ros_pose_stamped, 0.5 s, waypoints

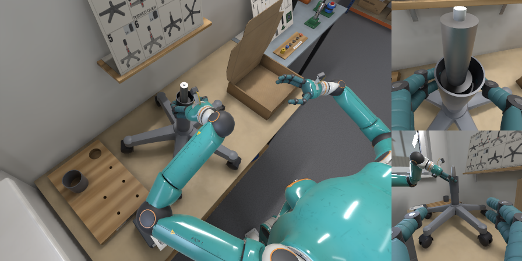R 470 -259 273, 40 91 9, 92 -40 0, 95, tips 0 -57 146, 12 55 147, -12 55 147. L 612 127 304, 83 -6 -56, -8 -100 -1, 56, tips 0 39 145, 12 -34 146, -12 -35 147. Base. Camera 205 408 943, 39 -33 -86, -57 -82 6
right_pose: {position: {x: 0.4700, y: -0.2594, z: 0.2728}, orientation: {x: -0.566, y: -0.369, z: -0.616, w: 0.405}}
right_gripper: {position: 0.0947}
right_thumb: {thumb_x: 0.0000, thumb_y: -0.0566, thumb_z: 0.1455}
right_index: {index_x: 0.0115, index_y: 0.0551, index_z: 0.1469}
right_middle: {middle_x: -0.0115, middle_y: 0.0552, middle_z: 0.1470}
left_pose: {position: {x: 0.6122, y: 0.1273, z: 0.3043}, orientation: {x: 0.881, y: -0.039, z: 0.471, w: 0.013}}
left_gripper: {position: 0.0565}
left_thumb: {thumb_x: 0.0000, thumb_y: 0.0393, thumb_z: 0.1452}
left_index: {index_x: 0.0115, index_y: -0.0336, index_z: 0.1462}
left_middle: {middle_x: -0.0115, middle_y: -0.0349, middle_z: 0.1466}
base: {forward: 0.0000, left: 0.0000, turn_left: 0.000}

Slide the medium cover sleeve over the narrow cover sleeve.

right_pose: {position: {x: 0.4697, y: -0.2593, z: 0.2736}, orientation: {x: -0.566, y: -0.370, z: -0.616, w: 0.405}}
right_gripper: {position: 0.0943}
right_thumb: {thumb_x: 0.0000, thumb_y: -0.0567, thumb_z: 0.1457}
right_index: {index_x: 0.0115, index_y: 0.0555, index_z: 0.1468}
right_middle: {middle_x: -0.0115, middle_y: 0.0555, middle_z: 0.1471}
left_pose: {position: {x: 0.6118, y: 0.1274, z: 0.2364}, orientation: {x: 0.881, y: -0.039, z: 0.472, w: 0.014}}
left_gripper: {position: 0.0420}
left_thumb: {thumb_x: 0.0000, thumb_y: 0.0243, thumb_z: 0.1426}
left_index: {index_x: 0.0115, index_y: -0.0214, index_z: 0.1438}
left_middle: {middle_x: -0.0115, middle_y: -0.0218, middle_z: 0.1437}
base: {forward: -0.0001, left: -0.0002, turn_left: 0.000}
